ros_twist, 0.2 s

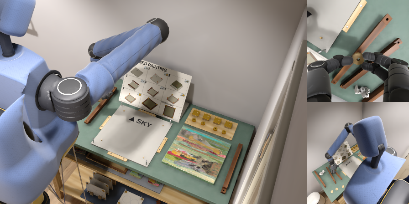R 637 24 87, 0 0 -100, -56 83 0, 21, tips 0 -23 158, 15 21 160, -15 21 159. Base. Camera -647 -852 1571, 66 27 -70, 42 -91 5

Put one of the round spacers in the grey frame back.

twist: {linear: {x: 0.049, y: -0.092, z: -0.001}, angular: {x: 0.00, y: 0.00, z: 0.00}}
gripper: {position: 0.007}
thumb: {thumb_x: 0.000, thumb_y: 0.000, thumb_z: 0.000}
index: {index_x: 0.000, index_y: 0.000, index_z: 0.000}
middle: {middle_x: 0.000, middle_y: 0.000, middle_z: 0.000}
cmd_vel: {linear: {x: 0.000, y: 0.000}, angular: {z: 0.00}}
